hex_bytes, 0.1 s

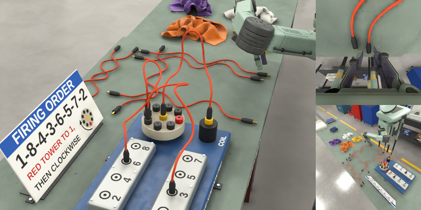R 411 852 1540, 32 94 -12, 35 0 94, 28. Base. Camera 911, 0 57 82, 100 0 0

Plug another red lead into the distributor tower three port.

81980084A8007FE7F2C40800800800
